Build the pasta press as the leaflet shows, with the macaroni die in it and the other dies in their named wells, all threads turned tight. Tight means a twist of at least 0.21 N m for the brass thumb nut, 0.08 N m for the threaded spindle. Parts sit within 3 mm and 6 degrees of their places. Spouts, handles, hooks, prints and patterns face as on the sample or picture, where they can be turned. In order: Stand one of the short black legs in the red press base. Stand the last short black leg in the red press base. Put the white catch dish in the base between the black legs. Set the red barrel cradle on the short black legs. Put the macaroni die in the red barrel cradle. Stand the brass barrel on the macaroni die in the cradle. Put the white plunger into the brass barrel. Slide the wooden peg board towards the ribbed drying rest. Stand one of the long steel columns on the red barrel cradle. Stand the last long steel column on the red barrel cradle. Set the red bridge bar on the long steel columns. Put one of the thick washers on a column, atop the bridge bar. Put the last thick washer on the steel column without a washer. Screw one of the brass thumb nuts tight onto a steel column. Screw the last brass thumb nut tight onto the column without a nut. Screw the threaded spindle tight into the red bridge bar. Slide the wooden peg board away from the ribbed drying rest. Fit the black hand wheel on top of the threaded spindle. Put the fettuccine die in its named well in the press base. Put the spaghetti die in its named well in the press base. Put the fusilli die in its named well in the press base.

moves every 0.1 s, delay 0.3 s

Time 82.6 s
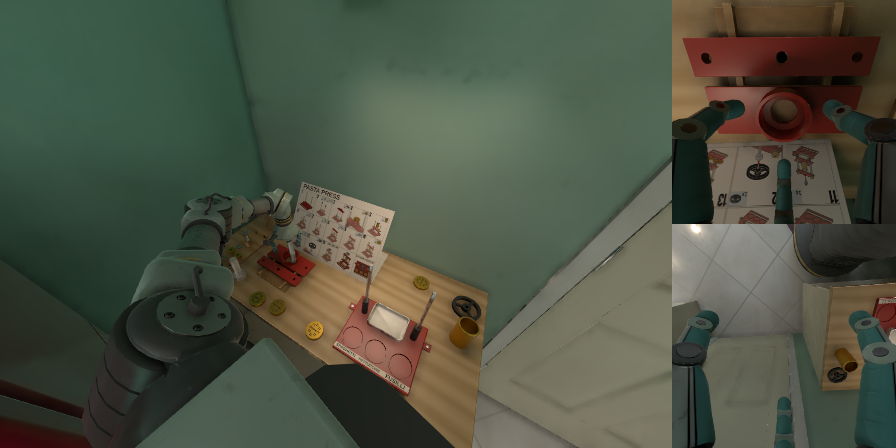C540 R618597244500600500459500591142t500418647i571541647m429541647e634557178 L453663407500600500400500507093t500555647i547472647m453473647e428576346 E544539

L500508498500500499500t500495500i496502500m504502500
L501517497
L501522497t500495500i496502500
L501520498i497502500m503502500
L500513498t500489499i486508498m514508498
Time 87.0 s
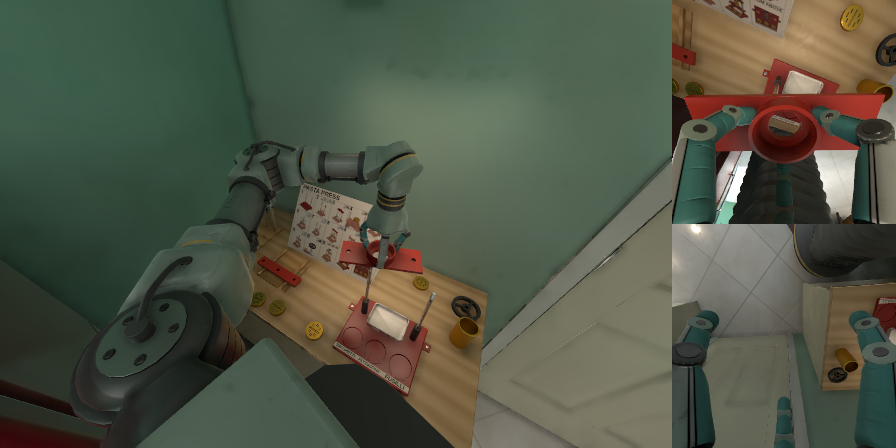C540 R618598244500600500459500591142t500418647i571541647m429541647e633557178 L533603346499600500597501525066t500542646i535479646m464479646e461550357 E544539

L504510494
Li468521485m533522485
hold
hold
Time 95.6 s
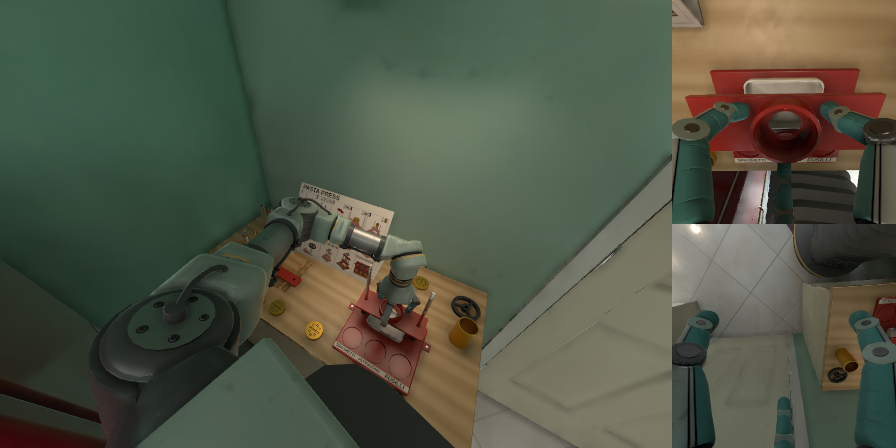C540 R618598244500600500459500591142t500418647i571541647m429541647e633557178 L543655338500600500600500496086t500552647i544475646m456475646e476579352 E544539

L498469500
L493450505
L485438512
L473435522500501500500
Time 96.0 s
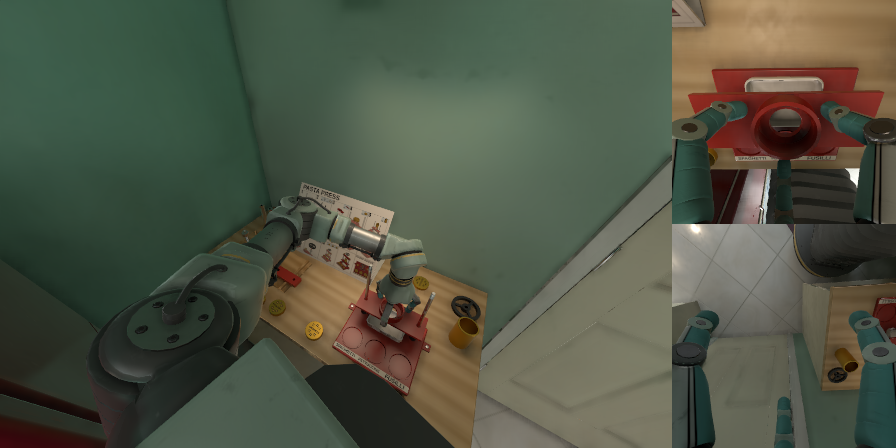C540 R618598244500600500459500591142t500418647i571541647m429541647e633557178 L542653338500600500600500496088t500552647i545474646m455474646e476579352 E544539

L461438532
L453443538500502500500
L448447540
L442453538
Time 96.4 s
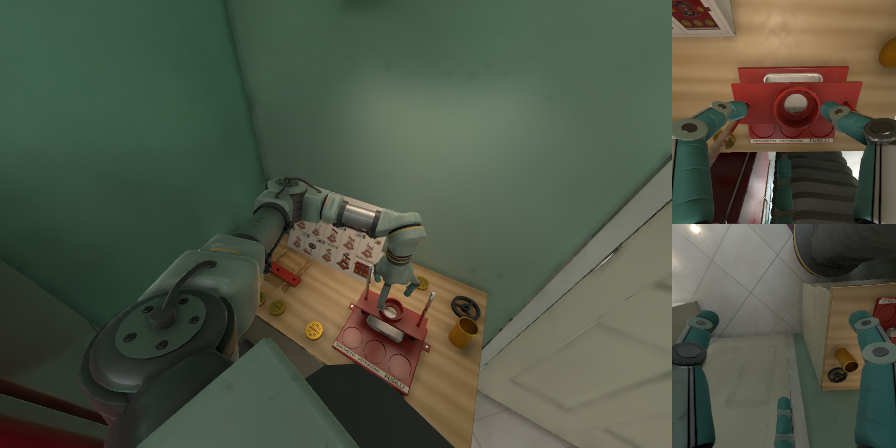C540 R618598244500600500459500591142t500418647i571541647m429541647e633557178 L538635343500600500600500496088t500552647i545474646m455474646e470568356 E544539

L436459535500502500500
L429469529
L424479524
L420491518500501501500
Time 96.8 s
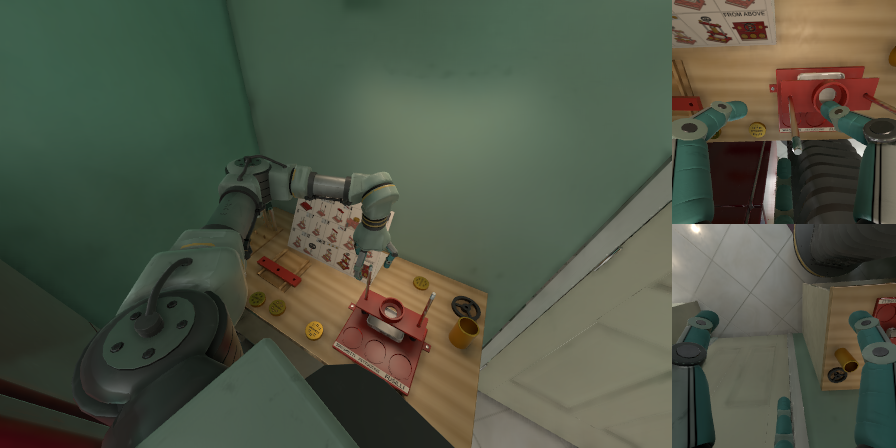C540 R618598244500600500459500591142t500418647i571541647m429541647e633557178 L521619355500600500600500494088t500552647i545474646m455474646e453556357 E544539

L418502513500501501500
L421517506500502501500
L425531500
L434545493500502500500
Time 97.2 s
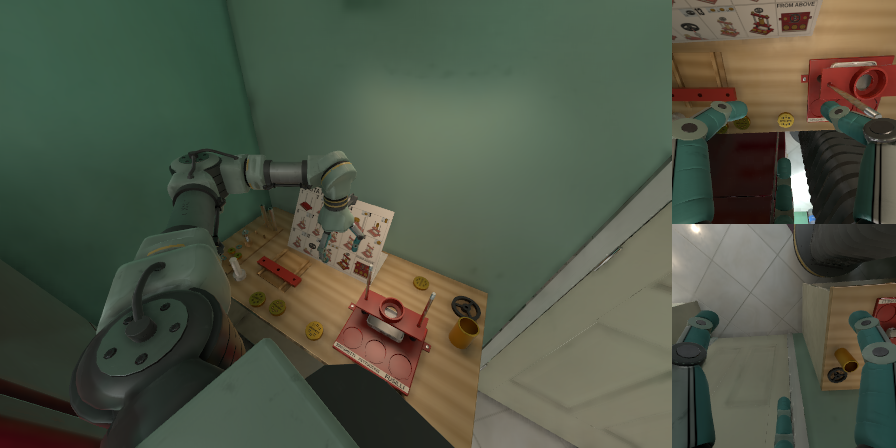C540 R618598244500600500459500591142t500418647i571541647m429541647e633557178 L498613363500600500600500493088t500552647i545474646m455474646e431552351 E544539

L443555488
L450562484500501500500
L454566482500501500500
L455568482500502500500
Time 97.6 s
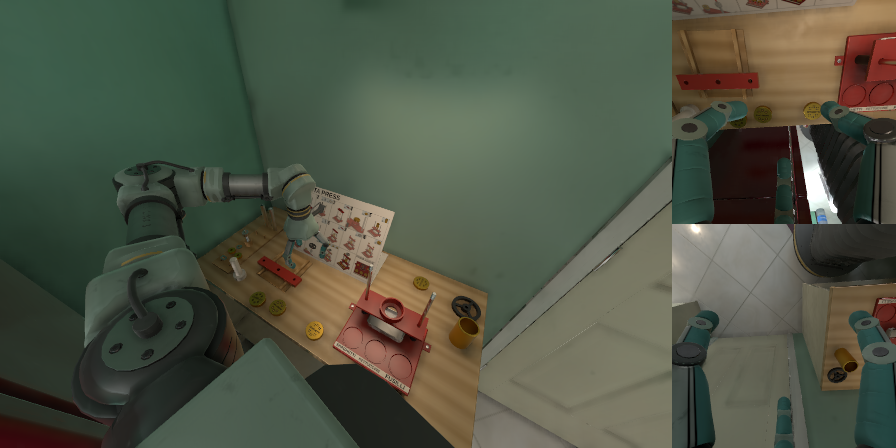C540 R618597244500600500459500591142t500418647i571541647m429541647e634557178 L475623364500600500600500491088t500552647i545474646m455474646e411553340 E544539

L456568482
L459567482
L464564484500501500500
L475556488
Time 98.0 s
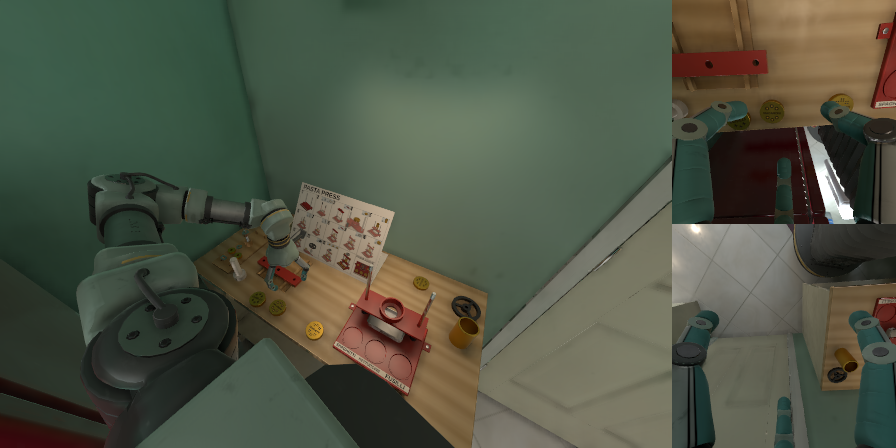C540 R618598244500600500459500591142t500418647i571541647m429541647e634557178 L460645359500600500599500489088t500552647i545474646m455474646e403554333 E544539

L485546492
L494529496
hold
hold
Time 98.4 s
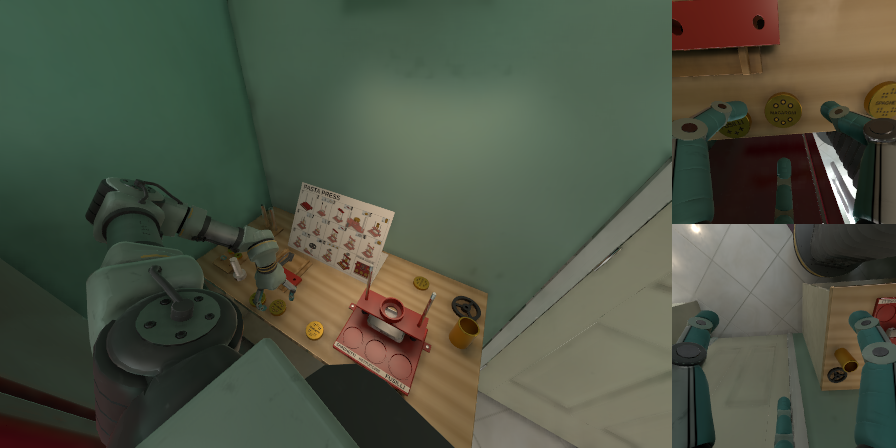C540 R618597244500600500459500591142t500418647i571541647m429541647e634557178 L450665355500600500599500488088t500552647i545474646m455474646e403557333 E544539

L499500498
hold
hold
L500499499
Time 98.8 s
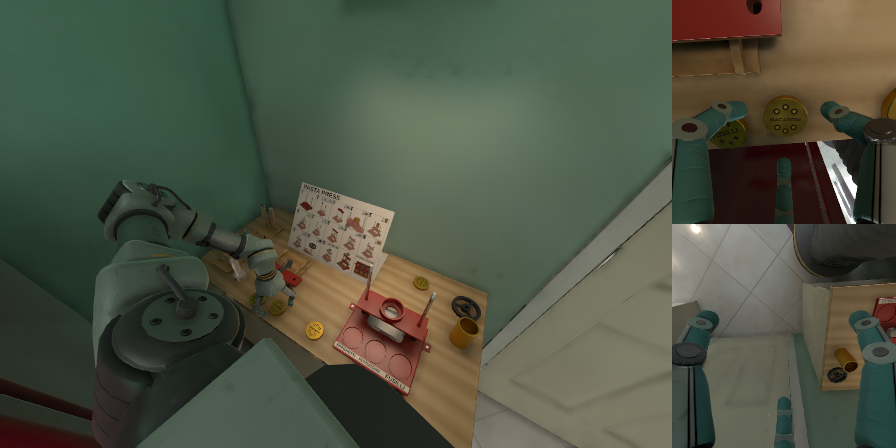C540 R618598244500600500459500591142t500418647i571541647m429541647e634557178 L449671354500600500599500488088t500552647i545474646m455474646e405559335 E544539

hold
L501499499
L502499500
hold
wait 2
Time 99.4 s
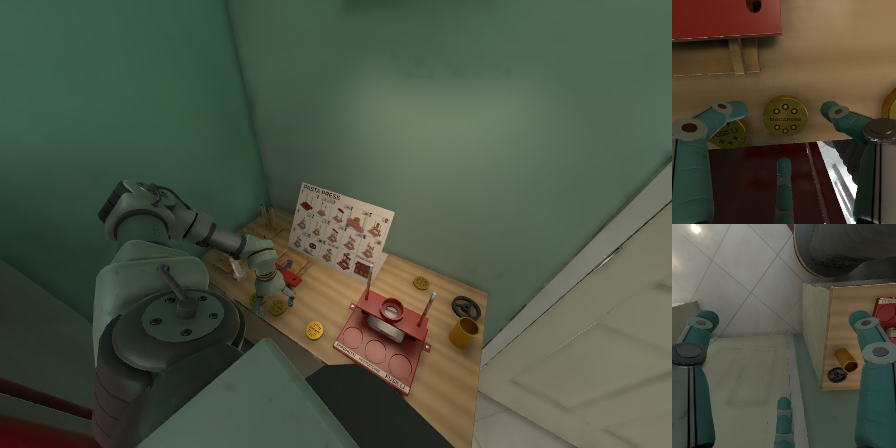C540 R618598244500600500459500591142t500418647i571541647m429541647e634557178 L449671354500600500599500488088t500552647i545474646m455474646e405560335 E544539

hold
L500507498t500496500i496502500m504502500
L500515497501500500500t500495500
L499520497t500495500i495503500m505502500
L499519498t500495500i496503500m504502500
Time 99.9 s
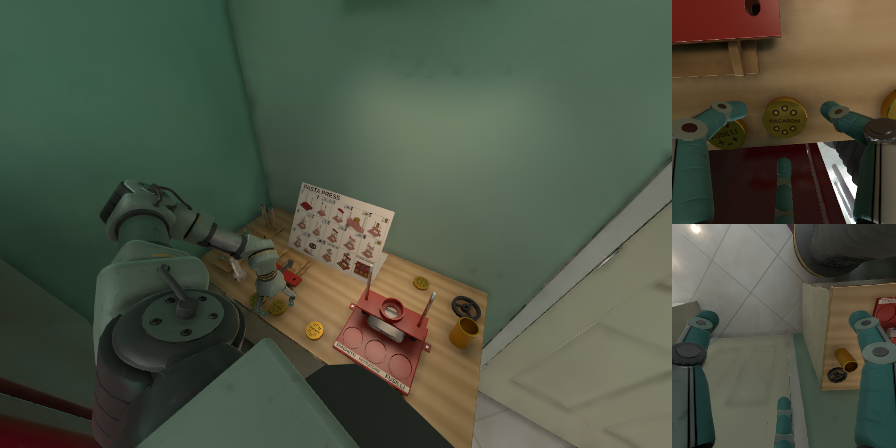C540 R618598244500600500459500591142t500418647i571541647m429541647e634557178 L449671354500600500599500488088t500552647i545474646m455474646e405560335 E544539

L500513499t500498500i498501500m502501500
Lt500492499i490505499m510506499
Lt500497500i496502500m503502500
Lt500490499i488507498m512507498
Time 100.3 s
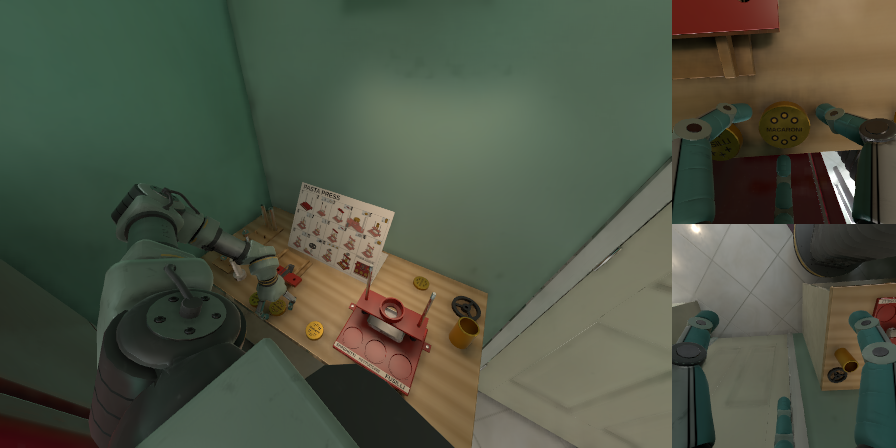C540 R618598244500600500459500591142t500418647i571541647m429541647e634557178 L449677354500600500599500488076t500546647i540477646m460477646e408562337 E544539

Lt500502501i503499501m497498501
hold
Li506496501m493496501
Lt500502500i503498500m496498500
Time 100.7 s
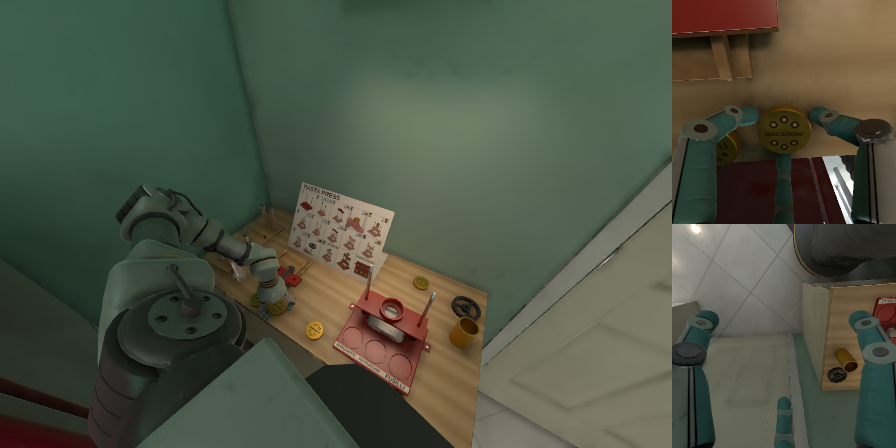C540 R618598244500600500459500591142t500418647i571541647m429541647e634557178 L449678354500600500599500488059t500539646i532481646m468481646e409564338 E544539

Lt500495500i496502500m504502500
Li496502500m504503500
Lt500494499i493504499m507505499
Lt500488497i485509496m516509496
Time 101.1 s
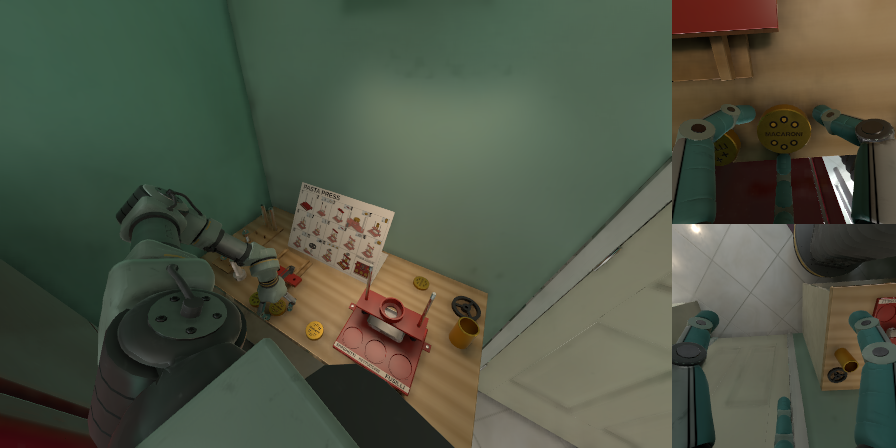C540 R618598244500600500459500591142t500418647i571541647m429541647e634557178 L449678354500600500599500488070t500543647i537478647m463478647e409564338 E544539

Lt500481494i477513492m523513492
Lt500482495i479512492m522512492
L500496499
L500483499t500484495
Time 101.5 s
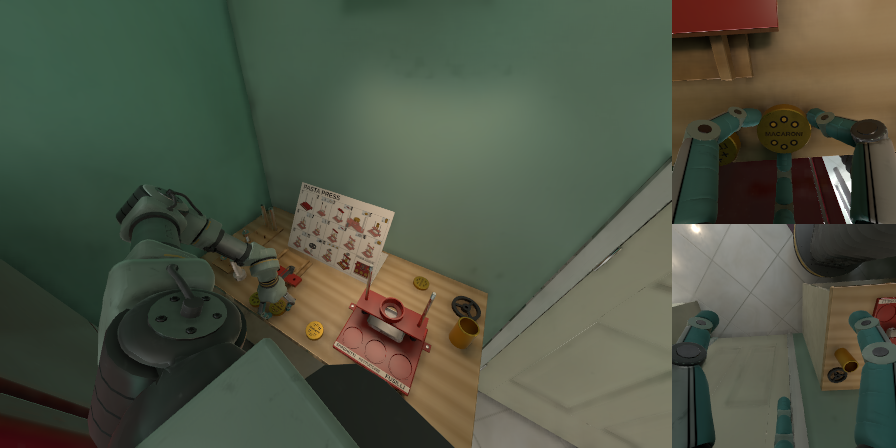C540 R618598244500600500459500591142t500418647i571541647m429541647e634557178 L449678354500600500599500488054t500535646i530483646m470483646e409564338 E544539

L502467498
L511447497
L522433495500499500500
L532425493
L538423492500499500500
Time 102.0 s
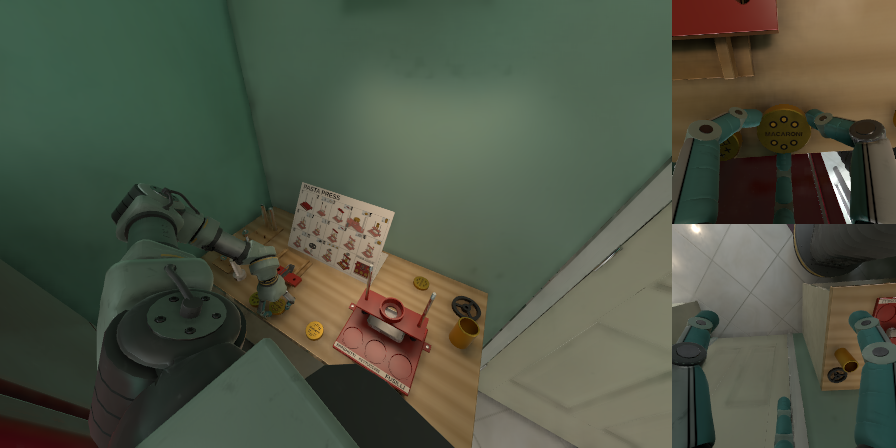C540 R618597244500600500459500591142t500418647i571541647m429541647e634557178 L449675353500600500599500488053t500534646i530483646m470483646e407562336 E544539

L541423492500499500500
L542423492
L542423491500498500500
L542423491
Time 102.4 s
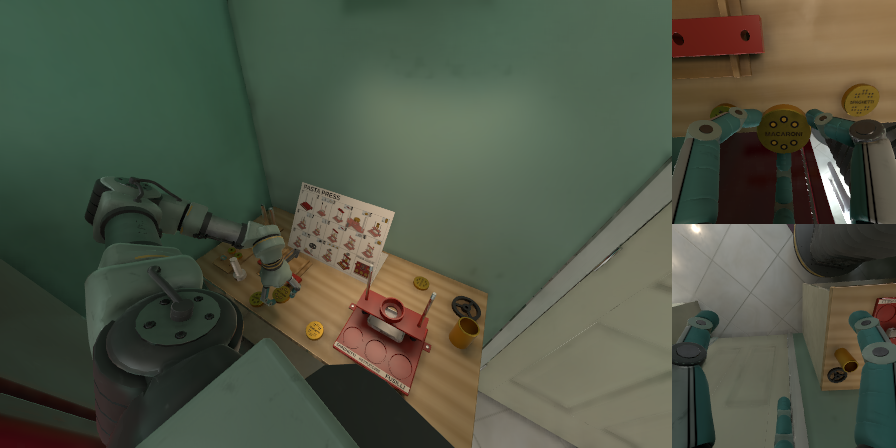C540 R618597244500600500459500591142t500418647i571541647m429541647e634557178 L458654352500600501599500489053t500534646i530483646m470483646e402555333 E544539

Re501500501 L544424490e527494522
L546427490499499500500e536492529
Re500500502 L554434489e549488534
L562444488499498500500e562488538
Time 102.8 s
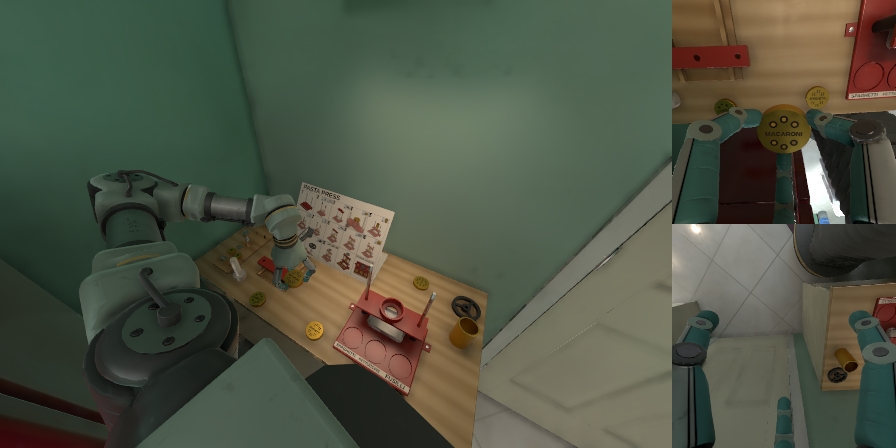C540 R618598244500600500459500591142t500418647i571541647m429541647e634557178 L471630350500600501600500490053t500534646i530483646m470483646e404554335 E544539

L571459487e575489540
L577473485500498501500e584489537
L582484484
L584493483500499500500
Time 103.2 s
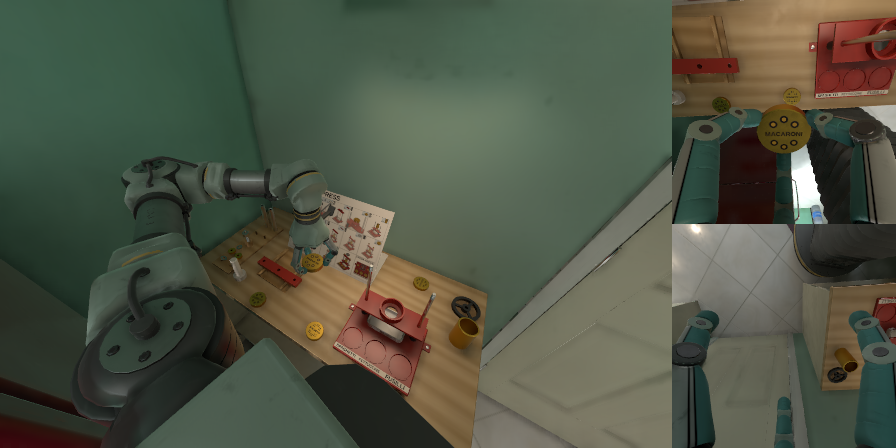C540 R618598244500600500459500591142t500418647i571541647m429541647e634558178 L488609347501600500600499492053t500534646i530483646m470483646e417551344 E544539

L584499483
L582506484500498499500
L573523485
L561542488500498499500
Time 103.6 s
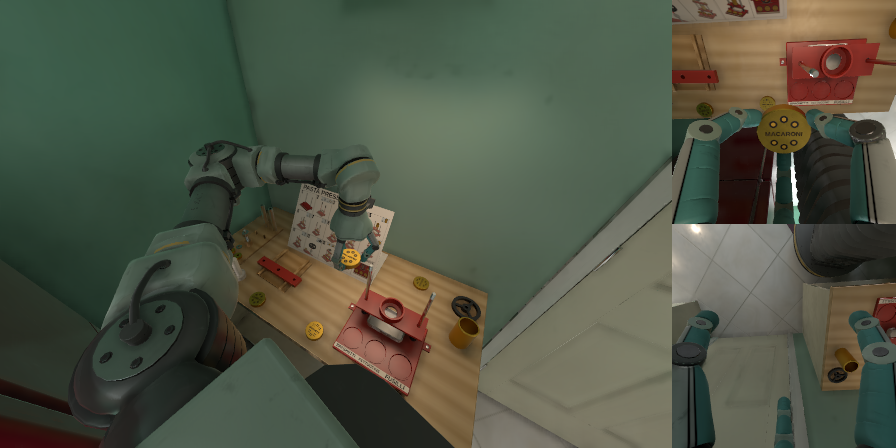C540 R618598244500600500459500591142t500418647i571541647m429541647e633558178 L513602343499600500600501493053t500534646i530483646m470483646e444548355 E544539

L541561491
L523574495500498499500
L509580497
L501580499
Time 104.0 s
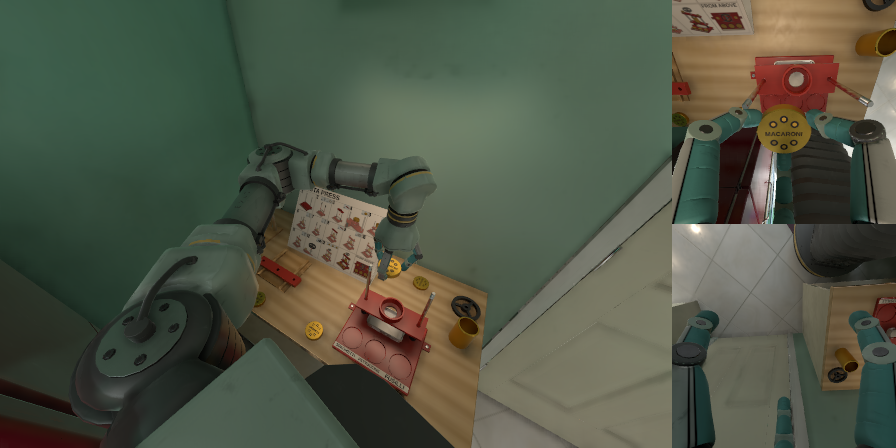C540 R618597244500600500459500591142t500418647i571541647m429541647e633558178 L537608339499600500600501495053t500534646i530483646m470483646e469551357 E544539

L498569499
L497554500
L498533499
hold
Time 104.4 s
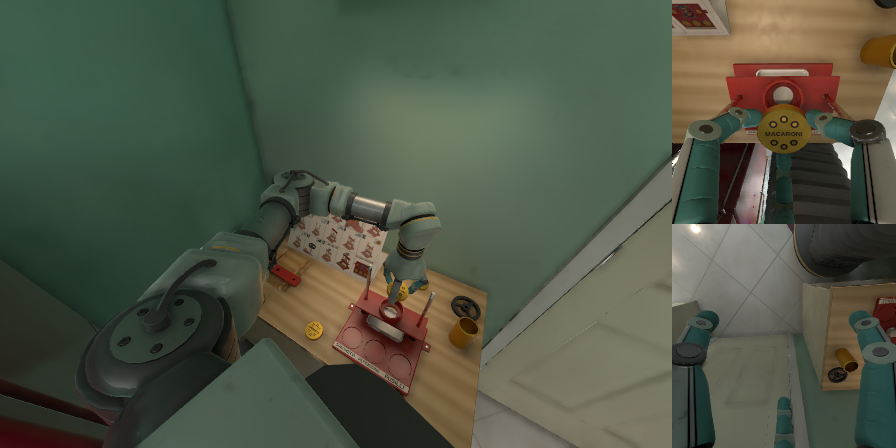C540 R618597244500600500459500591142t500418647i571541647m429541647e633558178 L543632338500600499600500497053t500534646i530483646m470483646e475566355 E544539

hold
Li479511492m520513492
hold
L499498500
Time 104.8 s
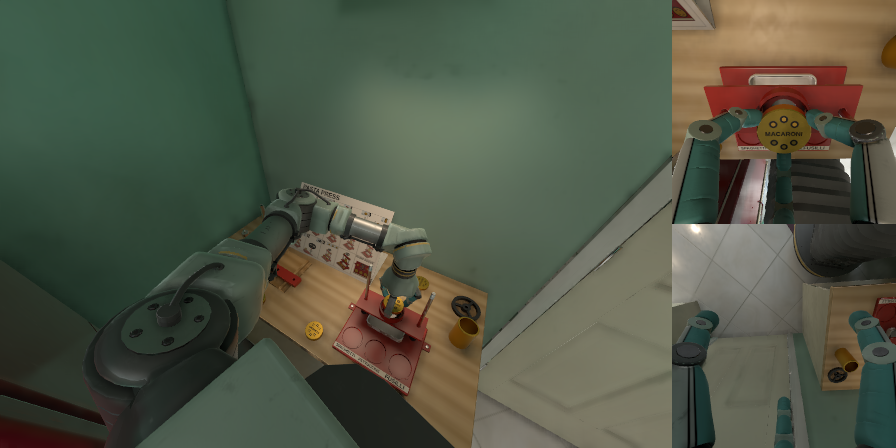C540 R618597244500600500459500591142t500418647i571541647m429541647e633558178 L543647338500600499600500497053t500534646i530483646m470483646e475574354 E544539

hold
L499500500501499500500
L499502500
L499504500
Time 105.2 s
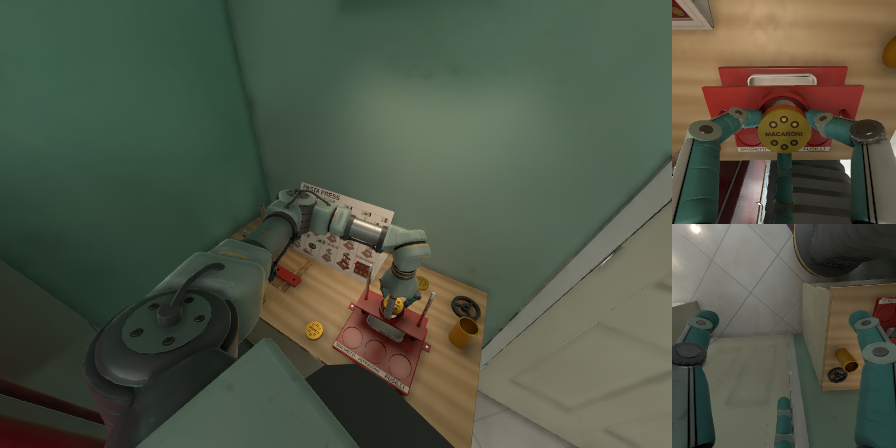C540 R618597244500600500459500591142t500418647i571541647m429541647e633558178 L543647338500600500600500497053t500534646i529482646m470483646e475575354 E544539

L499505500501500500500
L499504500
L498504500
L498504500
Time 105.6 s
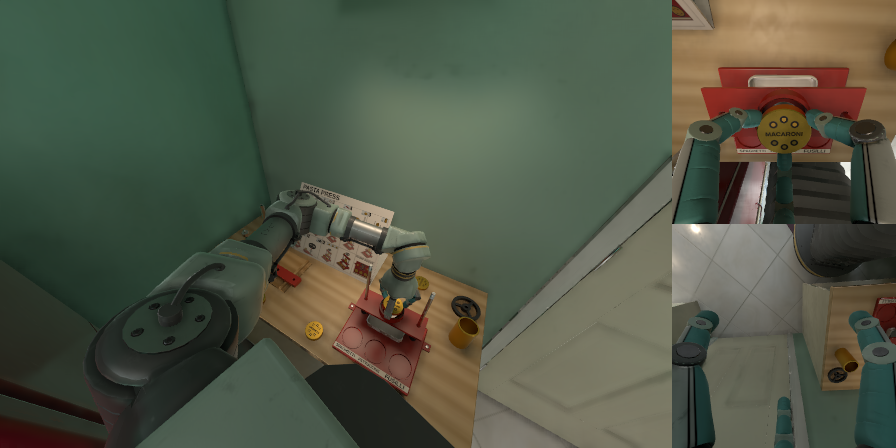C540 R618597244500600500459500591142t500418647i571541647m429541647e633558178 L543648338500600500600500498053t500534646i529482646m470483646e476575353 E544539

L499504500
hold
L499498499i480512492m521511492
hold
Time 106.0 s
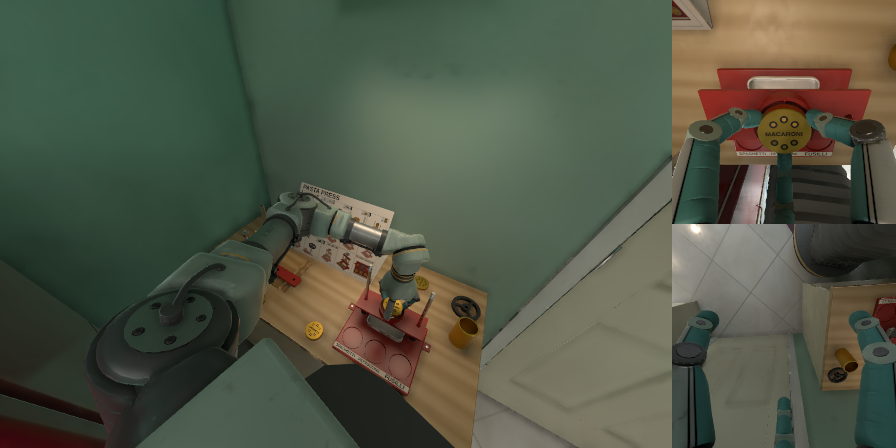C540 R618597244500600500459500591142t500418647i571541647m429541647e633558178 L543650338500600501600500497053t500534646i529482646m470483646e476576353 E544539

hold
hold
hold
hold
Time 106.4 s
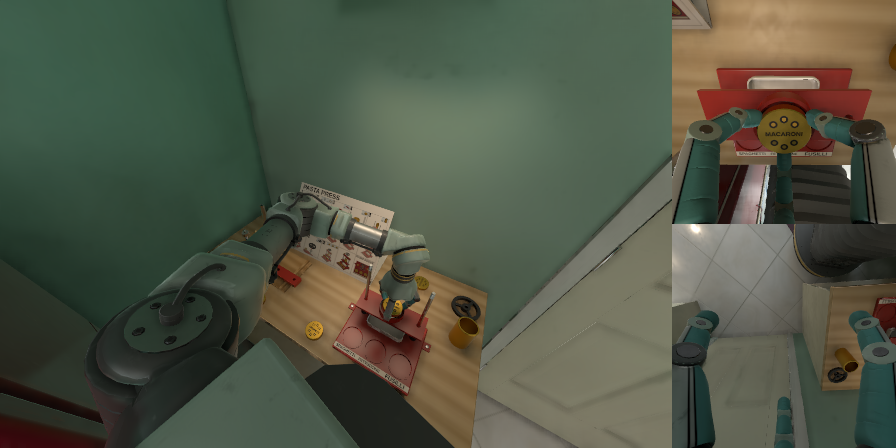C540 R618598244500600500459500591142t500418647i571541647m429541647e633558178 L543650338500600501600500497053t500534646i529483646m470483646e476576353 E544539

L499499500t500488497i485509495m516509495
Lt500496499i495503499m506503499
Lt500501500i501500500m499500500
Lt500502500i502499500m498499500
Lt500503500i502498500m497498500
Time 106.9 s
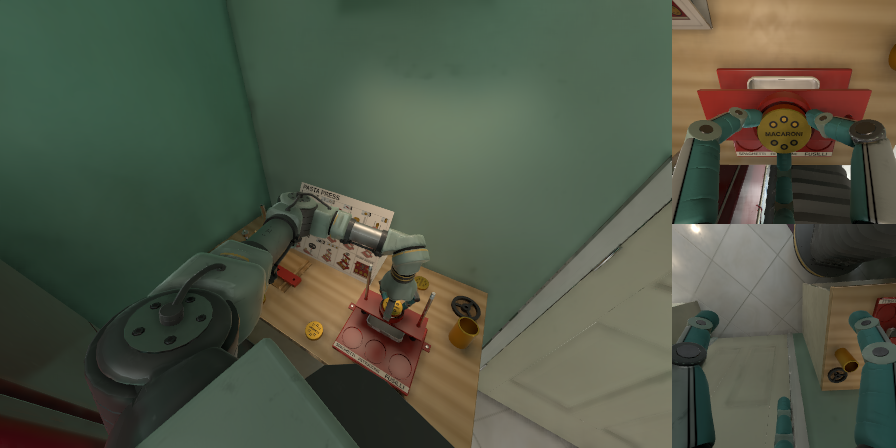C540 R618597244500600500459500591142t500418647i571541647m429541647e633558178 L543650338500600501600500497053t500535646i530483646m470483646e476576353 E544539

Lt500504500i503498500m496498500
Lt500509500i508495500m490494500
Lt500508500i508496500m489493500
Lt500506500
